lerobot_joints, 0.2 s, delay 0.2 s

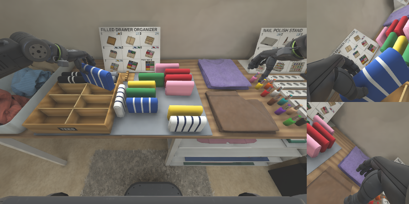R joints 136 78 -126 100 87 -63 23, 523 -419 262, 0 0 -100, 100 0 0, 63, tips 12 1 105, 18 77 106, 4 77 106, -10 77 102, -23 78 90. L joints 111 68 -108 100 91 -41 9, 585 292 235, 19 -9 -98, -89 41 -21, 33, tips 13 -16 104, 18 -62 106, 3 -62 106, -10 -62 102, -23 -58 92. Torso joints 677. Base. Head 0 50. Camera 130 0 547, 64 0 -77, 0 -100 0
{"right_j1.pos": 136.1, "right_j2.pos": 77.5, "right_j3.pos": -125.6, "right_j4.pos": 100.3, "right_j5.pos": 86.7, "right_j6.pos": -63.3, "right_j7.pos": 22.9, "right_grip.pos": 78, "right_thumb_x.pos": 12.4, "right_thumb_y.pos": 1.4, "right_thumb_z.pos": 104.6, "right_index_x.pos": 17.9, "right_index_y.pos": 76.8, "right_index_z.pos": 105.5, "right_middle_x.pos": 3.5, "right_middle_y.pos": 76.6, "right_middle_z.pos": 105.6, "right_ring_x.pos": -10.3, "right_ring_y.pos": 77.3, "right_ring_z.pos": 102.1, "right_little_x.pos": -23.4, "right_little_y.pos": 78.3, "right_little_z.pos": 90.4, "left_j1.pos": 110.9, "left_j2.pos": 68.2, "left_j3.pos": -107.8, "left_j4.pos": 100.3, "left_j5.pos": 91.2, "left_j6.pos": -41.4, "left_j7.pos": 8.9, "left_grip.pos": 41, "left_thumb_x.pos": 12.8, "left_thumb_y.pos": -16.1, "left_thumb_z.pos": 104.4, "left_index_x.pos": 17.9, "left_index_y.pos": -61.9, "left_index_z.pos": 105.5, "left_middle_x.pos": 3.2, "left_middle_y.pos": -62.0, "left_middle_z.pos": 105.6, "left_ring_x.pos": -10.2, "left_ring_y.pos": -61.8, "left_ring_z.pos": 102.4, "left_little_x.pos": -23.0, "left_little_y.pos": -58.1, "left_little_z.pos": 91.9, "t1.pos": 676.6, "forward.pos": 0.0, "left.pos": 0.0, "turn_left.pos": 0.0, "pan.pos": 0.0, "tilt.pos": 50.4}

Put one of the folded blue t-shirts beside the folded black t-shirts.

{"right_j1.pos": 136.1, "right_j2.pos": 77.5, "right_j3.pos": -125.6, "right_j4.pos": 100.4, "right_j5.pos": 86.6, "right_j6.pos": -63.3, "right_j7.pos": 23.0, "right_grip.pos": 77, "right_thumb_x.pos": 12.5, "right_thumb_y.pos": 1.8, "right_thumb_z.pos": 104.5, "right_index_x.pos": 17.8, "right_index_y.pos": 76.6, "right_index_z.pos": 105.4, "right_middle_x.pos": 3.6, "right_middle_y.pos": 76.7, "right_middle_z.pos": 105.6, "right_ring_x.pos": -10.3, "right_ring_y.pos": 77.4, "right_ring_z.pos": 102.1, "right_little_x.pos": -23.4, "right_little_y.pos": 78.1, "right_little_z.pos": 90.6, "left_j1.pos": 112.3, "left_j2.pos": 71.4, "left_j3.pos": -110.1, "left_j4.pos": 88.0, "left_j5.pos": 92.5, "left_j6.pos": -42.6, "left_j7.pos": 5.3, "left_grip.pos": 23, "left_thumb_x.pos": 12.5, "left_thumb_y.pos": -30.1, "left_thumb_z.pos": 101.4, "left_index_x.pos": 17.8, "left_index_y.pos": -55.0, "left_index_z.pos": 104.4, "left_middle_x.pos": 3.3, "left_middle_y.pos": -57.2, "left_middle_z.pos": 104.5, "left_ring_x.pos": -10.8, "left_ring_y.pos": -59.6, "left_ring_z.pos": 101.6, "left_little_x.pos": -23.0, "left_little_y.pos": -58.5, "left_little_z.pos": 91.8, "t1.pos": 676.7, "forward.pos": 0.0, "left.pos": -0.1, "turn_left.pos": 0.0, "pan.pos": 0.0, "tilt.pos": 50.4}
